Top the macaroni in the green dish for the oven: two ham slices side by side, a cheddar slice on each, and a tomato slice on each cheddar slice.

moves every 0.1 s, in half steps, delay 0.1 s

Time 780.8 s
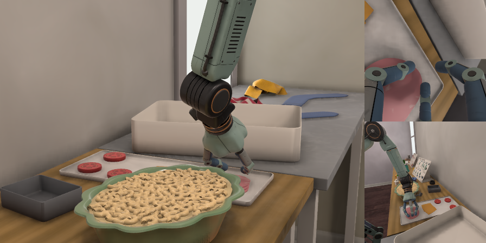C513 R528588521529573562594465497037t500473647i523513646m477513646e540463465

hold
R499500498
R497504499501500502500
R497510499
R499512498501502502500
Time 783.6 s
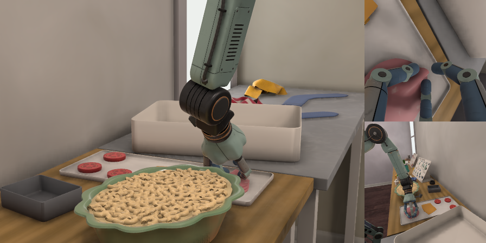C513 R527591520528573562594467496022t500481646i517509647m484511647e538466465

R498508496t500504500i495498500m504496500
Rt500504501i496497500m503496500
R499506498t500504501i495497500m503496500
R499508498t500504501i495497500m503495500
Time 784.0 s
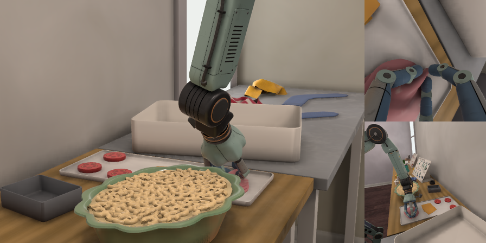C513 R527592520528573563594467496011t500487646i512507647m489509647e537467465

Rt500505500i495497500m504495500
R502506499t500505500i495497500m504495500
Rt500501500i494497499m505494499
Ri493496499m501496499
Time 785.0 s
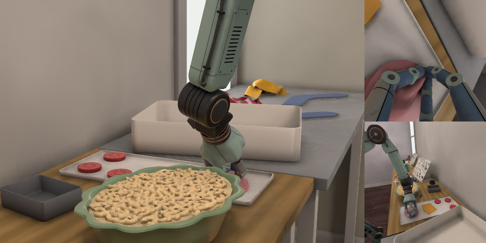C513 R527592519528573563594467496002t500491647i506504648m492508648e537467464

R500482500
R499474498t500512494
R498462496
R497448495
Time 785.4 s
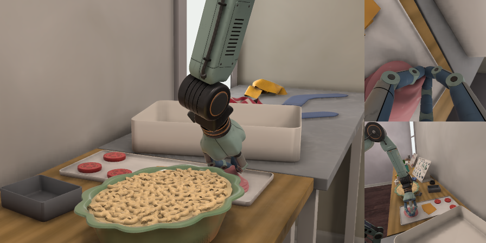C513 R527588519528573562594467496001t500491647i505503647m493507648e539464464

R495434491
R494424488
R491422482502500499500
R488426477
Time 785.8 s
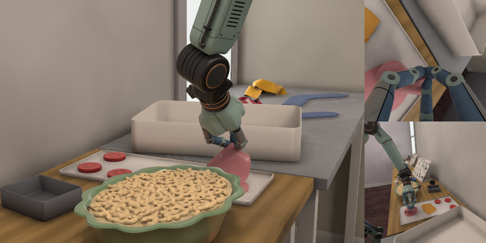C513 R526573517528573563594467497001t500491647i505503647m493507648e544454459

R489442479
R491462482
R494482489
hold
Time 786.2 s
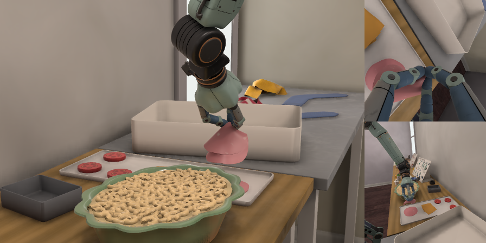C513 R524562512528572563594467497001t500491647i505503647m493507648e550445453

hold
hold
hold
hold
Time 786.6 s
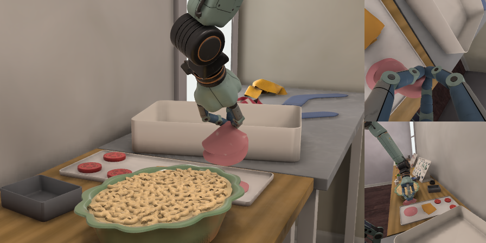C513 R524562512528572563594467496001t500491647i505503647m493507648e550445453

hold
hold
hold
hold
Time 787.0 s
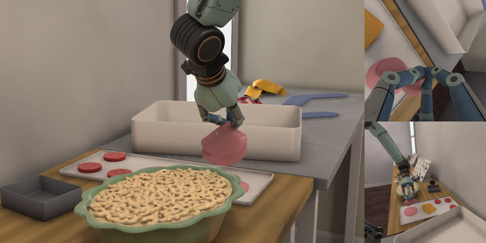C513 R524562512528572563594467496001t500491647i505503647m493507648e550445453

hold
hold
hold
hold
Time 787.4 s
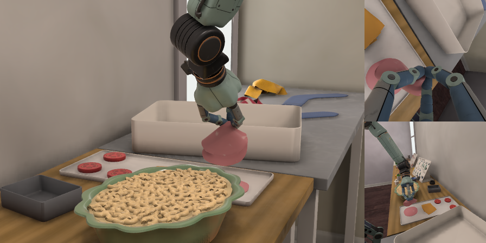C513 R524562512528572563594467496001t500491647i505503647m493507648e550445453

hold
hold
hold
hold
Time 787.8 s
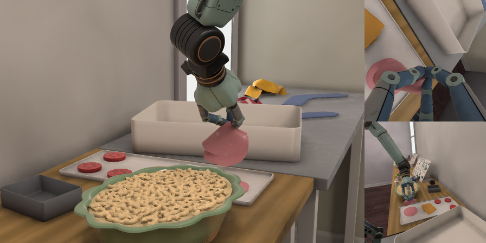C513 R524562512528572563594467496001t500491647i505503647m493507648e550445453

hold
hold
hold
hold
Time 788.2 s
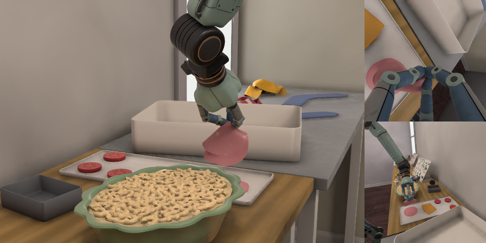C513 R524562512528572563594467496001t500491647i505503647m493507648e550445453

hold
hold
hold
hold
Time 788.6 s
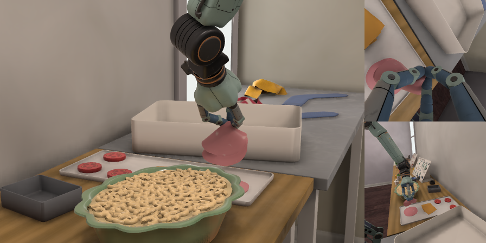C513 R524562512528572563594467496001t500491647i505503647m493507648e550445453

hold
hold
hold
hold
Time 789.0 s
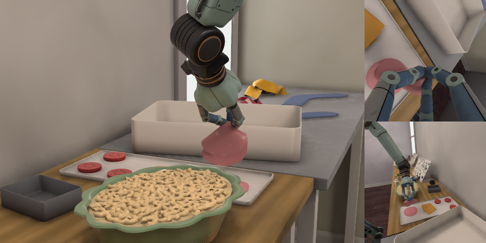C513 R524562512528572563594467496001t500491647i505503647m493507648e550445453

hold
hold
hold
hold
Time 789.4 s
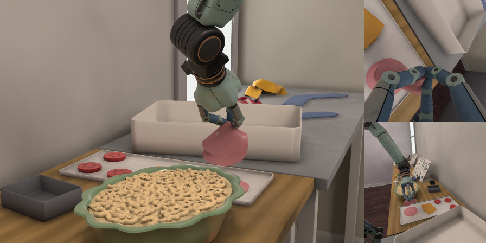C513 R524562512528572563594467496001t500491647i505503647m493507648e550445453

hold
hold
hold
hold
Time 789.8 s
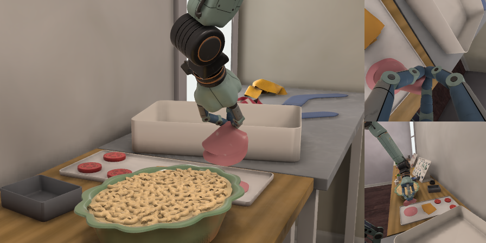C513 R524562512528572563594467496001t500491647i505503647m493507648e550445453

hold
hold
hold
hold
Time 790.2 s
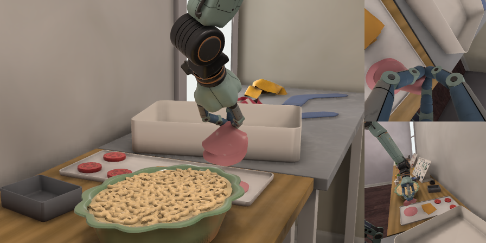C513 R524562512528572563594467496001t500491647i505503647m493507648e550445453

hold
hold
hold
hold
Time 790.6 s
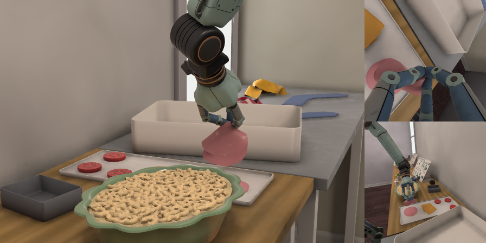C513 R524562512528572563594467496001t500491647i505503647m493507648e550445453

hold
hold
R499496498500498500500
R496474493500490500500
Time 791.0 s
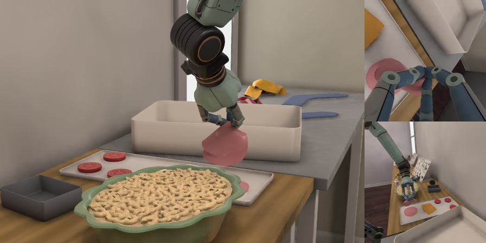C513 R524562512528572563594467496001t500491647i505503647m493507648e550445453

R493448483500480500500
R486432464500472500500
R478430446499466498500
R473442431499464498500
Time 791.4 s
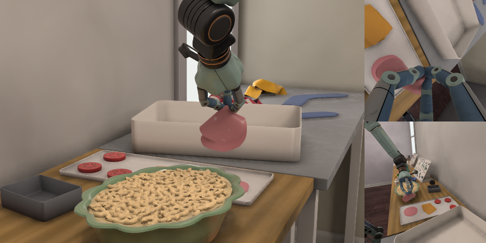C513 R521551507517572567593466512001t500491647i505503647m493507648e557438448

R468460422500464500500
R465480417498466501500
R464494413497466499500
R463504411499466498500
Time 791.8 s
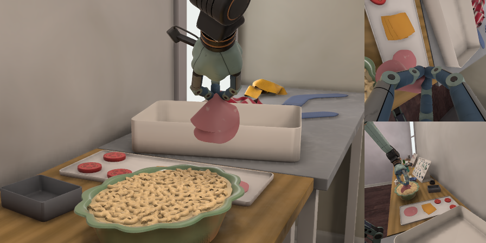C513 R514543489499573569587466536001t500490647i505503647m493507648e566430438

R463508411499466498500
R465508417498466501500
R470506421498468501500
R477506440499476498500
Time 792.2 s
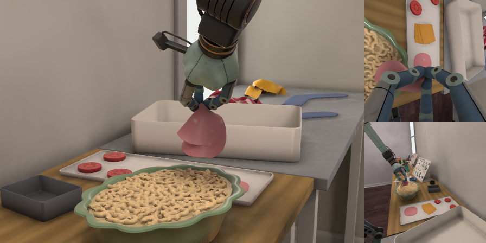C513 R506545470482573567575466557001t500490647i505503647m493507648e566429432

R483504459499484498500
R490502480498492501500
hold
hold
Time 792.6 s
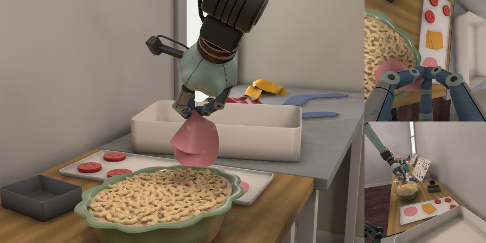C513 R503545462476573564568466565001t500490647i505503647m493507647e566429428

hold
hold
hold
hold
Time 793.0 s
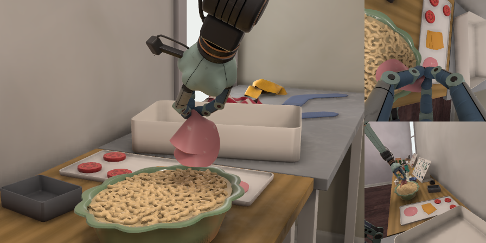C513 R503545462476573564568466565001t500490647i505503647m493507647e566429429

hold
hold
hold
hold
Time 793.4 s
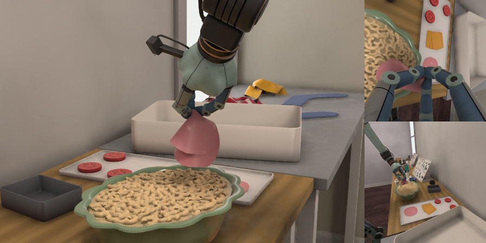C513 R503545463476573564568466564001t500490647i505503647m493507647e566429429

hold
hold
hold
hold
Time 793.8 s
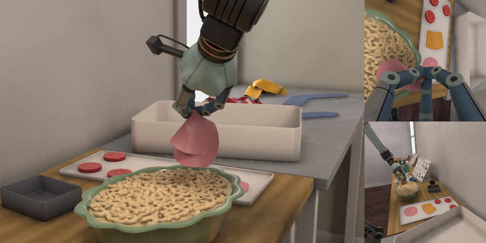C513 R503545463476573564568466564001t500490647i505503647m493507647e566429429

hold
hold
hold
hold
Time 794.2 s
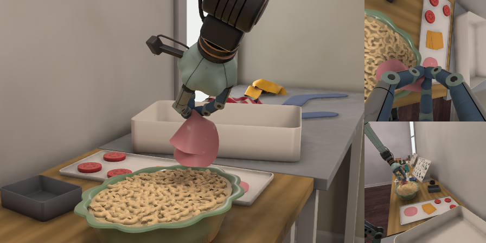C513 R503545463476573564568466564001t500490647i505503647m493507647e566429429

hold
hold
hold
hold
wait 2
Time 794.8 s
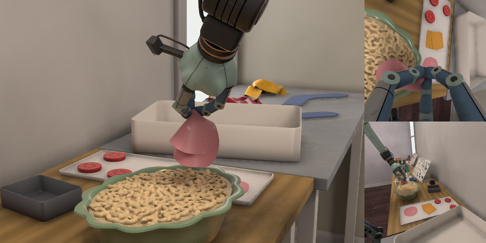C513 R503545463476573564568466564001t500490647i505503647m493507647e566429429

R506500472
R512500442
R517502417
R519502411
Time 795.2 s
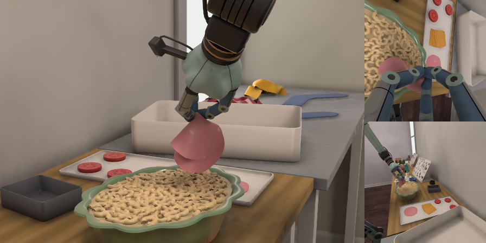C513 R505545454476573564568466564001t500490647i505503647m493507647e567428426

R517504421499500498500
R512508442
R503516471
R495524503
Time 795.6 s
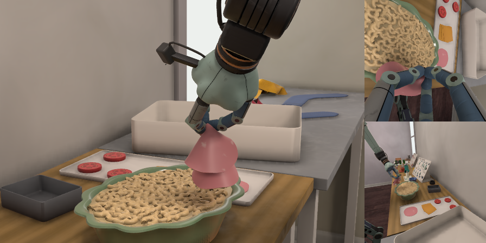C513 R508547439476573564568466565001t500490647i505503647m493507647e566429420

R490532528
R486536543
R486536546498500501500
R486534543
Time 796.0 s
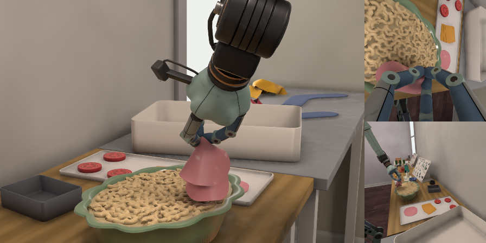C513 R506554445477573564568466565001t500490647i505503647m493507647e560432420

R486532541
R486530541
R487528540
R487524540
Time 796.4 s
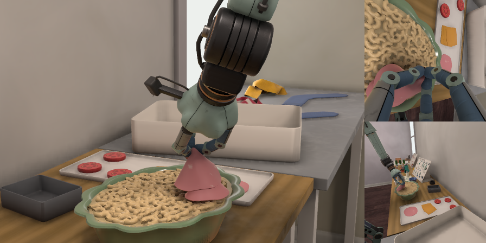C513 R502561455476574563568466565001t500490647i505503647m493507647e554436424

R488518538
R489514535
R490512532
R489508535
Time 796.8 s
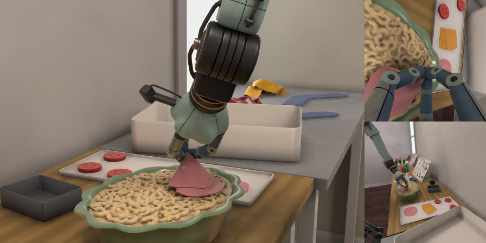C513 R500565463476574563568466565001t500490647i505503647m493507647e550440428

R490506532
R491506530
R495504516
hold
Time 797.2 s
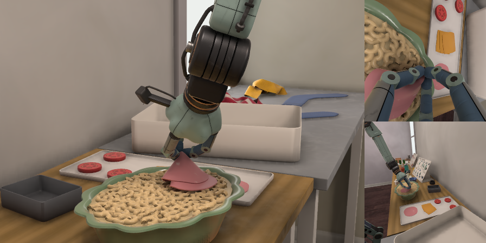C513 R498566469476574564568466565001t500490647i505503647m493507647e548441432

R500500500
hold
hold
R501476481500496500500
R502450461500492500500
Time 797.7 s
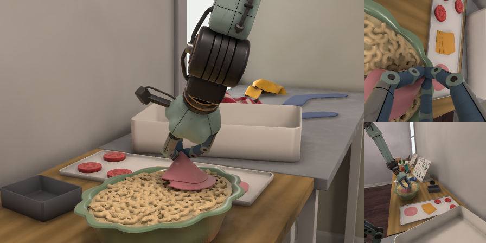C513 R498566469476573563568466565001t500490647i505503647m493507647e548442432

R503432442500490500500
R505428432499488498500
R506434420499486498500
R507446413500486500500
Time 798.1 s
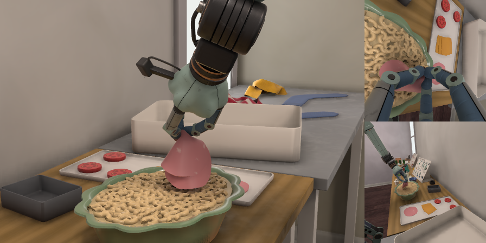C513 R498551456471574561562466570001t500490647i504503647m493507647e559433427

R506470416500490500500
R504492426500492500500
R502508452499494498500
R504520482499496498500
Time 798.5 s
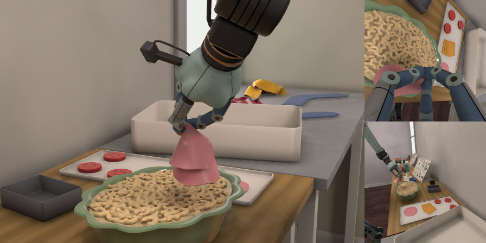C513 R500546439466573559557466575000t500490647i504503647m493507647e566429421

R504530516
R503536541
R502536551
R501534549
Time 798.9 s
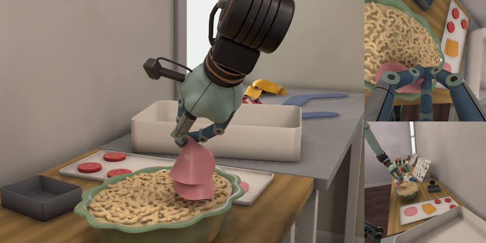C513 R501553443466574558556466576000t500490647i504503647m493507647e562431421

R503534546
R504534543
R503532544
R502528546
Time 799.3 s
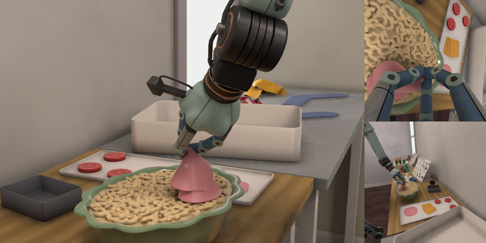C513 R501560453466574558556466576000t500490647i504503647m493507647e556435425

R502520542
R502514538
R502512538
R502510538
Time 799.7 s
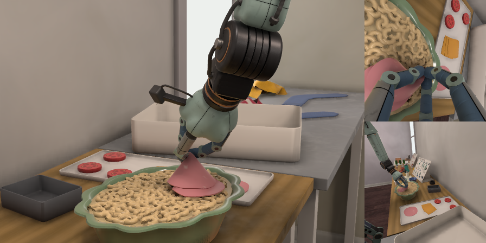C513 R501564462466574558556466576000t500490647i504503647m493507647e553437429

R501506536
R501506531
R500504518
hold
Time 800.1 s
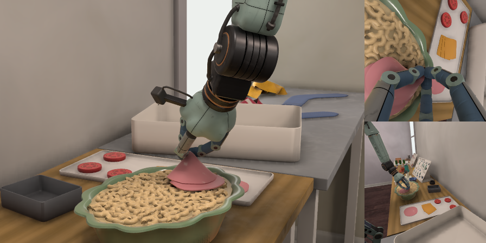C513 R501566470466574558556466576000t500490647i504503647m493507647e552439434

hold
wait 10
R499498503t500511494i488493491m514490490
Rt500505497i495497496m507494495
R497496504t500493499i509505499m494501498
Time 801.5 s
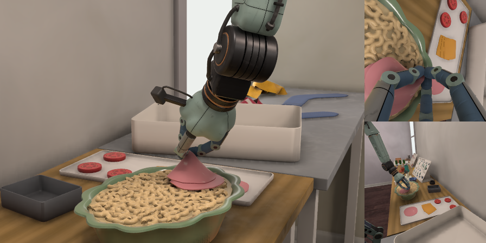C513 R501566470466574558556466576001t500490647i505503647m493507647e552439434

R497494504t500496500i507504500m495500499
R498494505t500484500i519511500m484507499
R498494505t500484500m484508500
R497490504t500489500i511507501m489506501
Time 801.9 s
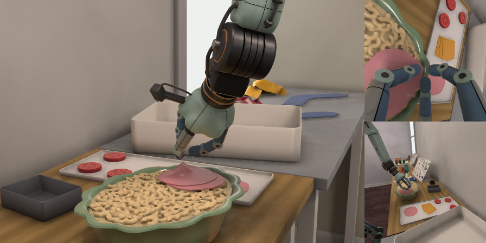C513 R500565471466574558556466576022t500480647i516509646m484509646e552438435

R498488501
R500492500
hold
Rm501500500
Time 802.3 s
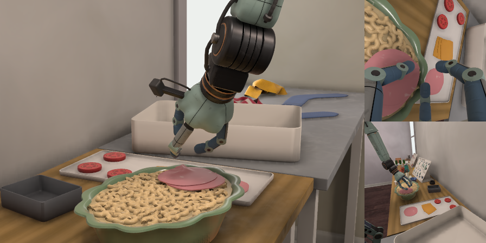C513 R500563471466574558556466576039t500472647i523514647m476514647e554437435

hold
R498500501
R496500502500494500500
R494502501500486500500
R489504501498478501500
R485506501499472503500
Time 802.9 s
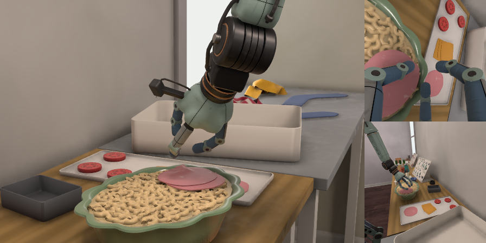C513 R499563471463574557552466578039t500472647i523514647m477514647e554437435

R485508501501472502500
R487510500500474500500
R485518501500484500500
R486524503500494500500
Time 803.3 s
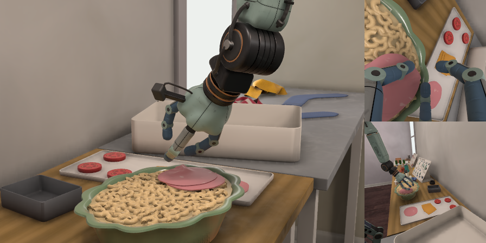C513 R496565471452573548536466587038t500472647i523514647m477514647e554437438

R489516501
hold
hold
hold
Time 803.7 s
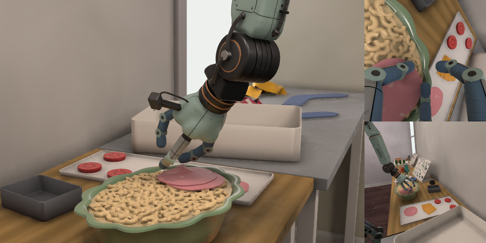C513 R494568472451573547533466588038t500472647i523514647m477514647e551440439

R500502500
R500504500499500503500
R500506500497500504500
R500506500
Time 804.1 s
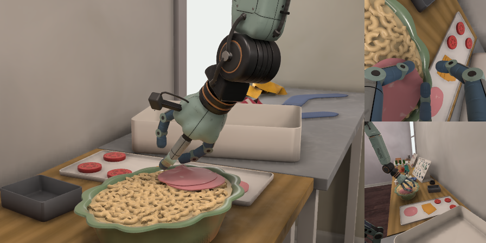C513 R494568471450573547534466588038t500472647i523514647m477514647e551440440

R500506500
R500508500
R500512500
R500512500
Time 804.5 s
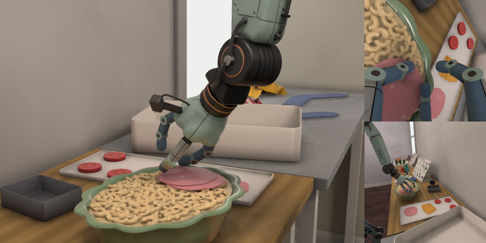C513 R494570471450573546534467588038t500472647i523514647m477514647e549441440

R500510500
R500500500
Rm499499500
hold
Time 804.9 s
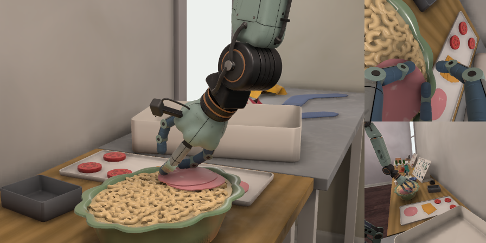C513 R494571471449573546534468588038t500473646i523514647m478514647e548442440

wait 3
R500502500m499499500
R500506500
hold
Rm498499500
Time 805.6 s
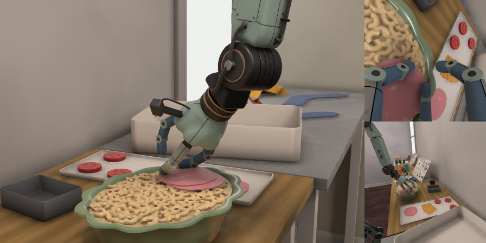C513 R493571471449573546534468588038t500473646i523514647m477514646e548442440

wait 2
R500506500498500501500t500504500i495497499m503497500
R502508499
R504508498498500501500t500504500
R504508498t500504500i496497500m503496500
Rt500504500
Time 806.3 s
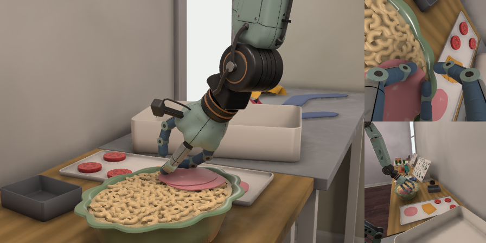C513 R494571471449573545534469589030t500477646i519512646m481514646e548443441

R504508498i497498501m502496501
R504508498t500503500i496498500m502496500
R504508498t500503501i496497500m502496501
R504510498t500503501i495497500m502495500
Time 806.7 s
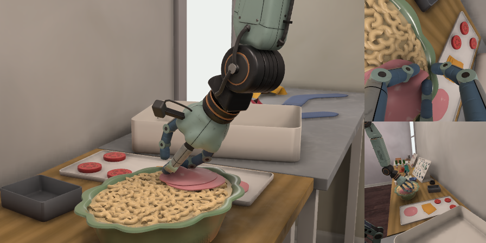C513 R494572471448573545534469589021t500482646i516509647m485512646e548443440

Rt500503501i495497500m502495500
R504510500t500504501i495497500m503495500
Rt500504500i495497499m503496500
Rt500504500i495497499m503496500
